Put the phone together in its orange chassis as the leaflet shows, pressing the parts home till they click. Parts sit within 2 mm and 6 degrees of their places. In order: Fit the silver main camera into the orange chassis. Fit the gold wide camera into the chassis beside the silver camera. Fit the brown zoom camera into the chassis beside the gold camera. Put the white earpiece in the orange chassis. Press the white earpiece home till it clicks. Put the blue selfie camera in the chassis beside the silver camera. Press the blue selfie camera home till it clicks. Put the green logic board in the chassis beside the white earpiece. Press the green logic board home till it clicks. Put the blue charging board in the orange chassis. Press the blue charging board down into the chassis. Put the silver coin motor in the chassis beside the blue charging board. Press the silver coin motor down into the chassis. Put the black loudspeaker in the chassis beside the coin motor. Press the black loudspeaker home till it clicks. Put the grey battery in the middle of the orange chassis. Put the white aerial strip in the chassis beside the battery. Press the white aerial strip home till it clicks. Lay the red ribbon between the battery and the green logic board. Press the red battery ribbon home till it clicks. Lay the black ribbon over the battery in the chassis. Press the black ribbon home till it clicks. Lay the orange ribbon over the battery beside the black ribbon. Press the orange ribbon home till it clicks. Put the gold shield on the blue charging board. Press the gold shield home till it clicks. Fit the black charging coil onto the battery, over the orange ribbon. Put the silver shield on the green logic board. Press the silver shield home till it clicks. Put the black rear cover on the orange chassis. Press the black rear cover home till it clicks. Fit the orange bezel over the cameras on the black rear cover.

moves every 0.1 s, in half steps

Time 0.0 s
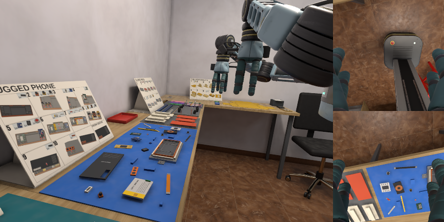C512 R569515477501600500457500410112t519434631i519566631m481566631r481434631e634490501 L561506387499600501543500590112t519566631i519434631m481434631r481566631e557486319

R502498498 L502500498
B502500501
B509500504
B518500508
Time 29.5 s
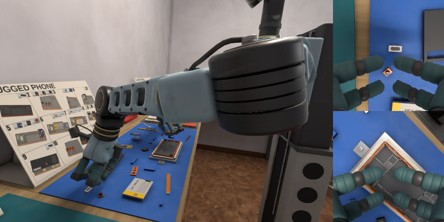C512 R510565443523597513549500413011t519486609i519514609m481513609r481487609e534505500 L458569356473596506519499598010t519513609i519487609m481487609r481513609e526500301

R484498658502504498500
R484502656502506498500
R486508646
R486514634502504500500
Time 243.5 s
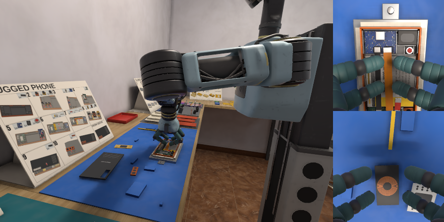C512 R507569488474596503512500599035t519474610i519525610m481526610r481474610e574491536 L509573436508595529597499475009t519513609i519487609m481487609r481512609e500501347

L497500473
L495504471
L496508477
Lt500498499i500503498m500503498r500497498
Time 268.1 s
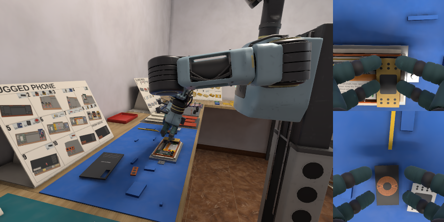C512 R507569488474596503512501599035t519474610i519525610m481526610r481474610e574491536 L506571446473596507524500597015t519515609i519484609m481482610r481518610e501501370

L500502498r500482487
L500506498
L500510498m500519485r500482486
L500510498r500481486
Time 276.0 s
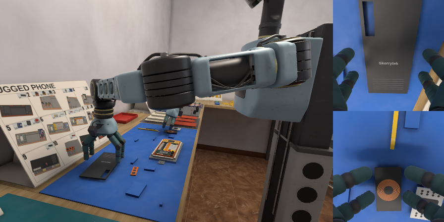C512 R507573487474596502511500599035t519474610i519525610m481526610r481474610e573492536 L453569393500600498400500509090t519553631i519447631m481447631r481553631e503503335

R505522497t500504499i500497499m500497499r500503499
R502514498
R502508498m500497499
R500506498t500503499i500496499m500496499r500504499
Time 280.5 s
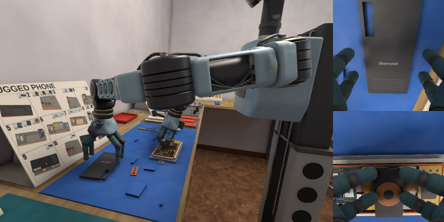C512 R503572429475597506525500597023t519480609i519520609m481522610r481478610e532498499 L453569392500600498400500509090t519553631i519447631m481447631r481553631e503503335

R499506504
R499510504
R499512504m500487492
Rm500486492r500513492
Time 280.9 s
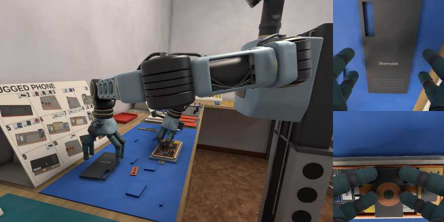C512 R503573429475597506525500597023t519480609i519520609m481522610r481478610e532498499 L453569392500600498400500509090t519553631i519447631m481447631r481553631e503503335

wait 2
R502500500m500486491
Rm500485491r500514492
hold
Rr500514491
R502500500m500485490
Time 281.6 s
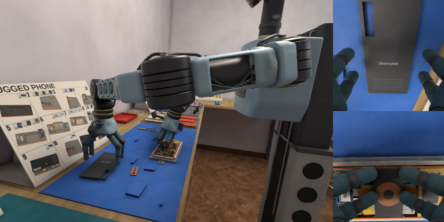C512 R503574430475597506525500597023t519480609i519520609m481521610r481478610e532499499 L453569392500600498400500509090t519553631i519447631m481447631r481553631e503503335

R504502501r500515491
R504508501m500484490
R504512501r500515490
hold
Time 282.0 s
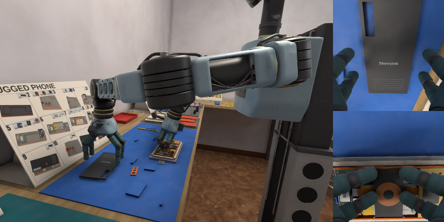C512 R503574430475597506525500597023t519480609i519520609m481521610r481478610e532499499 L453569392500600498400500509090t519553631i519447631m481447631r481553631e503503336

R502510500m500484489r500516490
hold
Rm500483489
hold
Rr500517490
R502506500500500502500t500494501i500506501m500487491r500512492
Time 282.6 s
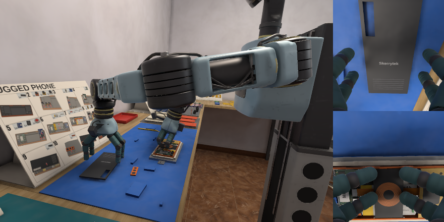C512 R503574429475597506525500597024t519480609i519520609m481522609r481478609e532499499 L453569392500600498400500509090t519553631i519447631m481447631r481553631e503503336

R502502500t500489506i500512506m500492499r500507500
R502498500i500511506m500494501r500506501
R502496500m500495502r500504503
Rm500497502r500502502
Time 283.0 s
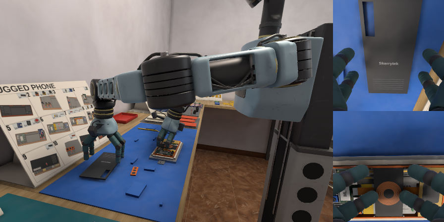C512 R503574429475597506524501597045t519469615i519530615m481522612r481479612e532499499 L453569392500600498400500509090t519553631i519447631m481447631r481553631e503503336

Rm500499502r500500502
R502500502m500501502r500498502
Rm500503502r500496502
R502498502m500505503r500494503
Rm500507503r500492503
R502498500m500508503r500491503
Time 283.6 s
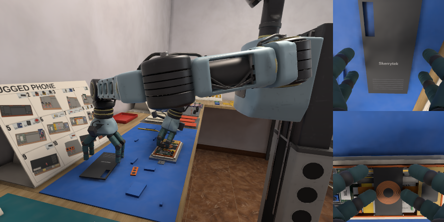C512 R503573430475597506524501597046t519469615i519531615m481524614r481475614e532498500 L453569392500600498400500509090t519553631i519447631m481447631r481553631e503503336

R502498500m500509502r500491502
R502496500m500509502r500492502
R502494500m500508501r500493501
R502492500
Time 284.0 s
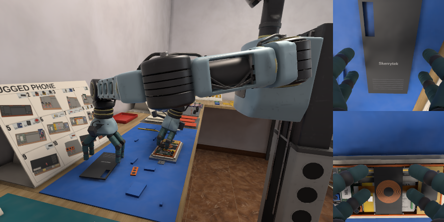C512 R503573429475597506524501597046t519469615i519531615m481533616r481467616e532498500 L453569392500600498400500509090t519553631i519447631m481447631r481553631e503503336

R502488500m500502500r500498500
R503482505t500501499i500499499m500498498r500502498
R506474523t500503499i500496499m500496499r500504499
R511468549t500502498i500497498m500496497r500504497
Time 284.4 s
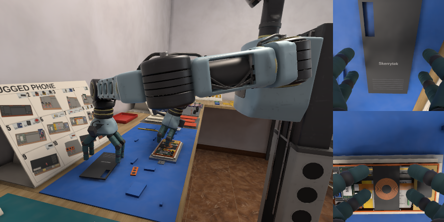C512 R503570431474596506524501597042t519471614i519529614m481531615r481469615e532497501 L453569392500600499400500509090t519553631i519447631m481447631r481553631e503503335

R516468585t500503499i500495498m500495499r500505499
R522470616t500499500i500501500m500500499r500500499
R526476641t500503498i500496498m500496498r500504498
R529480656500502500500t500499500i500501500m500501500r500499500
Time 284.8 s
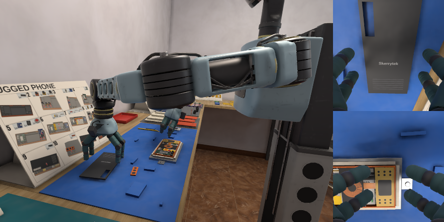C512 R506565449474596505524501597038t519473612i519527613m481527613r481472613e541493515 L453569392500600498400500509090t519553631i519447631m481447631r481553631e503503335

R532486663t500503499i500496498m500496499r500504499e633476611
R535492668t500499500i500502500m500501499r500499499
R535498668m500501499
R533504667502502498500
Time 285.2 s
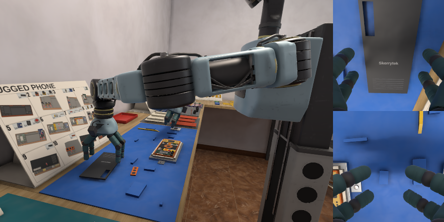C512 R510564475474596505525502597039t519472612i519527612m481527612r481472612e564490532 L453569393500600498400500509090t519553631i519447631m481447631r481553631e503503335

R532510659
R531516646
R527522623502502500500
R521524600
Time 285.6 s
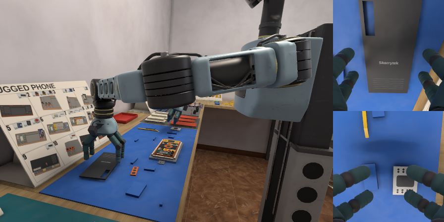C512 R514567497474596505526502597040t519472612i519528612m481528612r481472612e586491538 L453569393500600498400500509090t519553631i519447631m481447631r481553631e503503336

R514518566502502500500
hold
R506504513
hold
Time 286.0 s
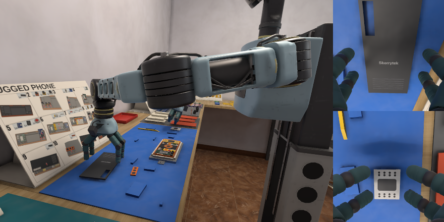C512 R515569503474596506526501597040t519472612i519528612m481528612r481472612e592492539 L453569393500600498400500509090t519553631i519447631m481447631r481553631e503503336

hold
hold
R501514496500502500500
R499528494500504500500
R499538494
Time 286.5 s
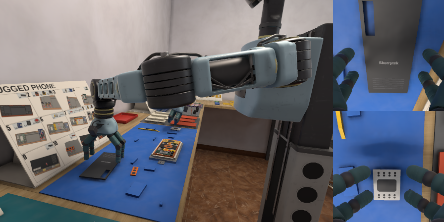C512 R515570503474596506527501596040t519472612i519528612m481528612r481472612e591492539 L453569393500600498400500509090t519553631i519447631m481447631r481553631e503503336

R499538496
R500530498
R500522498t500503497i500497497m500497497r500503497
R502514498
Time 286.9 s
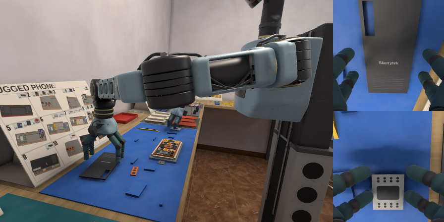C512 R515576503474596506528501596039t519473612i519528612m481528612r481472612e588493539 L453569393500600498400500509090t519553631i519447631m481447631r481553631e503503336

R502510498
R502508498t500504499i500497499m500496499r500504499
R502508498t500501499i500499499m500499499r500501499
Rt500503499i500495498m500495498r500505498
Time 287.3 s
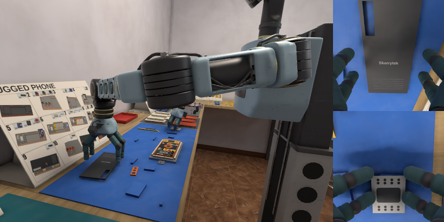C512 R515577503474596506528501596032t519477609i519524610m481524609r481476609e588494539 L453569393500600498400500509090t519553631i519447631m481447631r481553631e503503336

Rt500505497i500492496m500491496r500509496
Rt500506497i500490495m500489495r500511495
hold
Rt500498502i500504502m500497500r500503500
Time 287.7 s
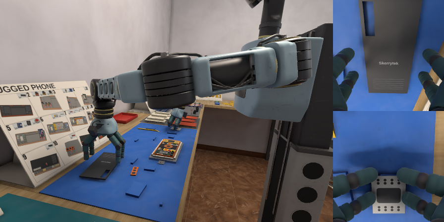C512 R515577503474596506528501596018t519481607i519516605m481524609r481476609e588494539 L453569393500600498400500509090t519553631i519447631m481447631r481553631e503503336

Ri500506504
R502496500
R502488500m500496500r500504500
R502478500
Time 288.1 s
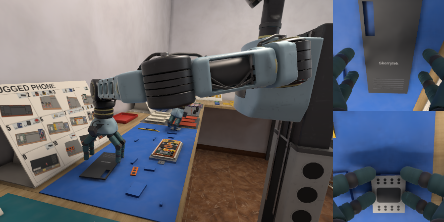C512 R515577503474596506528501596026t519479609i519521609m481524609r481476610e588494539 L453569393500600498400500509090t519553631i519447631m481447631r481553631e503503336

R502470498m500495499r500505499
R502464498
R500466498m500494498r500505498
R500474498r500506497
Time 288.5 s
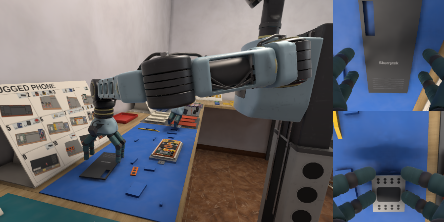C512 R515572503474596506528501596027t519478609i519521609m481524611r481476611e590493539 L453569393500600498400500509090t519553631i519447631m481447631r481553631e503503336

Rm500494497
Rm500493497
Rm500493496r500507496
R502498498
Rm500492496
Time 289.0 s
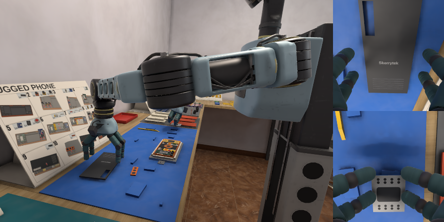C512 R515571503474596506528501596027t519478609i519521609m481524611r481476611e590492539 L453569393500600498400500509090t519553631i519447631m481447631r481553631e503503336

R501498496m500492495r500508495
R498492481
R491486460m500491495r500509495e462490499
R487482430m500491495r500509495
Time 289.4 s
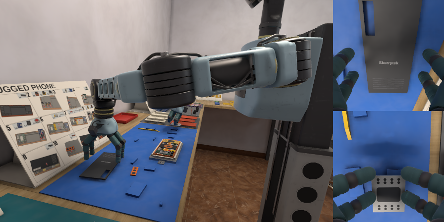C512 R514569499474596506528501596027t519478609i519521609m481524610r481476610e589492539 L453569393500600498400500509090t519553631i519447631m481447631r481553631e503503336

R481480407m500491494r500509494
R479482388m500490494r500510494
R475484377500498500500
R476488371m500490494r500510494
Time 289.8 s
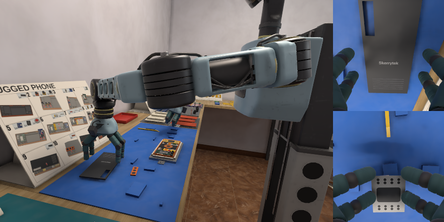C512 R511567483474596507528500596027t519478609i519521609m481524610r481476610e575491536 L453569393500600498400500509090t519553631i519447631m481447631r481553631e503503336

R476490369r500511493e370498444
R475494367500498500500m500489493
R473496366
R473498366m500488493r500512493
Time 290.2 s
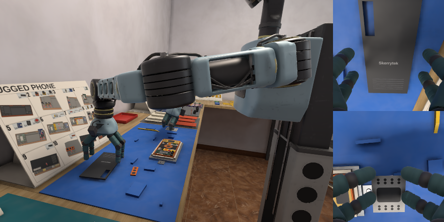C512 R506566462475596507527500596027t519478609i519521609m481524610r481476610e555491527 L453569393500600498400500509090t519553631i519447631m481447631r481553631e503503336

R473500366
R475502367498496502500m500487492
R475506367
R474508369r500513492e423516391
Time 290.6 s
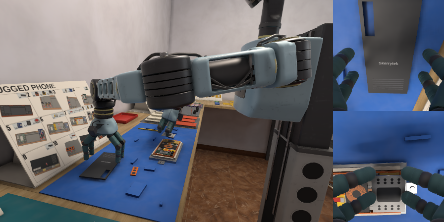C512 R502567441475597507526500597027t519478609i519521609m481524610r481476610e539494512 L453569392500600498400500509090t519553631i519447631m481447631r481553631e503503335

R474510371
R475512377m500486491r500514492
R479514388
R482518405498498502500m500485491
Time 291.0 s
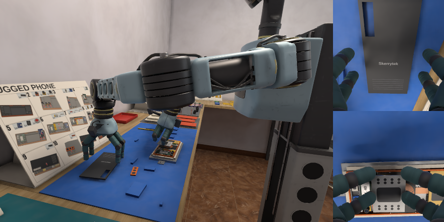C512 R499569424475597507526500597027t519478609i519521609m481524610r481476610e529496494 L453569392500600498400500509090t519553631i519447631m481447631r481553631e503503335

R486518426
R491514453m500485490r500515491
R496508477
Rm500484490
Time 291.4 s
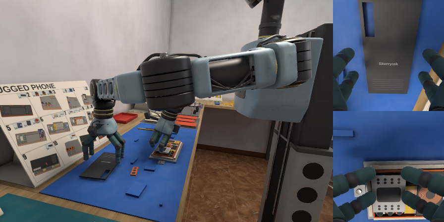C512 R497571414475597506525500597027t519478609i519521609m481524610r481476610e527499485 L453569392500600498400500509090t519553631i519447631m481447631r481553631e503503335

Rr500516491
Rm500483489
Rr500516490
Rr500517490
hold
Rm500482488
Rr500518489
R502498502
hold
Rm500481487
Rr500519488
hold
Rm500480486
R504502503r500520487
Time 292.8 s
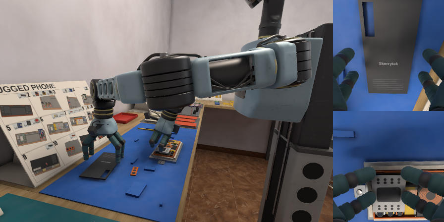C512 R497571415474596506525501597027t519478609i519521609m481524610r481476610e527499485 L453569392500600498400500509090t519553631i519447631m481447631r481553631e503503335

R502504502500498500500
R502508500
R502510500m500479485
R502510500r500521486
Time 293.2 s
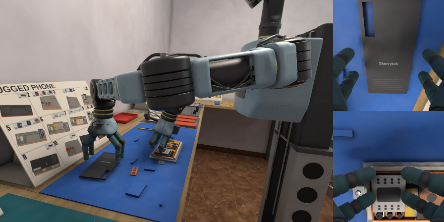C512 R497572415474596506524501597027t519478609i519521609m481524610r481476610e527499485 L453569392500600498400500509090t519553631i519447631m481447631r481553631e503503335

hold
Rm500478484
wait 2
R504500501m500478483r500522485
Rt500495502i500505502m500481487r500519488
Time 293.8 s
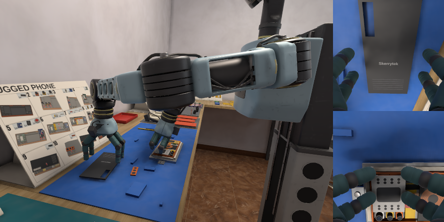C512 R497573415474596506524501597027t519478609i519522609m481524610r481476610e527500485 L453569392500600498400500509090t519553631i519447631m481447631r481553631e503503335

Rt500489507i500511507m500484496r500515497
R504500501m500485498r500514499
Rm500487499r500513500
Rm500488498r500511500
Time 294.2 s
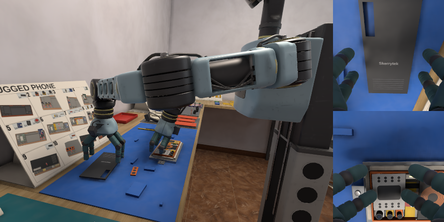C512 R497573414474596505524501597048t519468616i519532616m481524614r481477614e527500485 L453569392500600498400500509090t519553631i519447631m481447631r481553631e503503335

R502502502m500489498r500509500
R502502502m500491497r500507500
R502502502m500492497r500505500
R502500502m500494497r500503500
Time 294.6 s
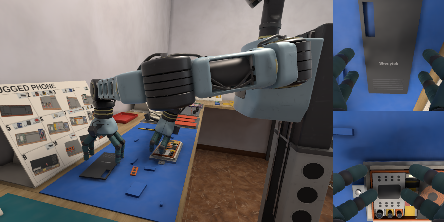C512 R497572414474597505524501597049t519468616i519532616m481524616r481477615e527500485 L453569392500600498400500509090t519553631i519447631m481447631r481553631e503503335

R504498503m500496497r500501500
Rm500497498r500499501
R504498501m500499499r500497501
Rm500501499r500496501
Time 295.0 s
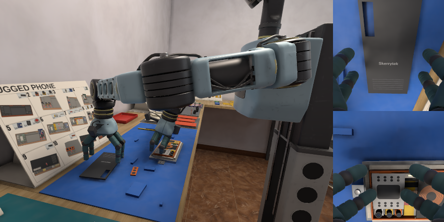C512 R497572415474597505524501597049t519468616i519532616m481523615r481476616e527500485 L453569392500600498400500509090t519553631i519447631m481447631r481553631e503503335

R504496499m500503500r500494501
R502494500m500507501r500493501
R498490500m500508502r500492501
R496486501r500492501
